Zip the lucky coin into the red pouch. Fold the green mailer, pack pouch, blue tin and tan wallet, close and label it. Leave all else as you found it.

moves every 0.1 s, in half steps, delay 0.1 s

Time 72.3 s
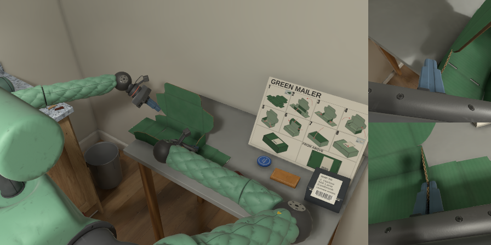C539 R491747506552557564578500437002e556712385 L451739566571568485482497402000e304682510

L512538480507468518500
L490528466503482510500
L472510456
L466498445
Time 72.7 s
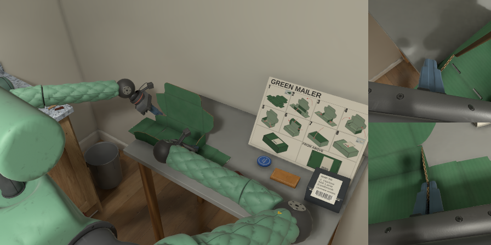C539 R491747506551557564578500437002e556712385 L451745562565576501502500400000e302678510

L478496438
L497496440e492498496
L517498445e509500505
L529496450
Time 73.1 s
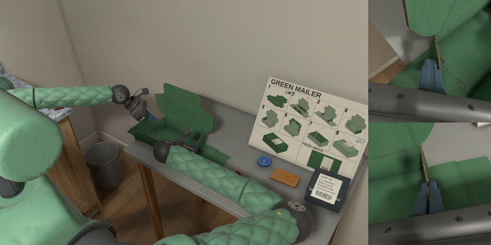C539 R491747506551557564578500438002e556712385 L448745549565576502502500400000e296676508

L534496456
L540496467
L545498476
L544496487
